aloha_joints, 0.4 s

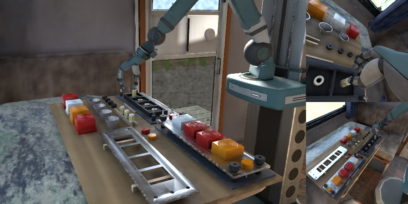R joints 26 21 118 4 0, 538 -221 390, 0 1 -100, 89 -45 0, 21, tips 14 29 124, 24 65 125, 7 65 125. Torso joints 488. Base. Camera 941 862 681, -41 -86 -30, -90 43 0
[0.461, 0.364, 2.063, 0.075, 0.009, 0.22, 0.014, 0.029, 0.124, 0.024, 0.065, 0.125, 0.007, 0.065, 0.125, 0.488, 0.000, 0.000, 0.000]

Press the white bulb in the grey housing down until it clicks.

[0.461, 0.337, 2.072, 0.084, 0.001, 0.24, 0.014, 0.027, 0.125, 0.024, 0.066, 0.125, 0.007, 0.065, 0.125, 0.487, 0.000, 0.000, 0.000]
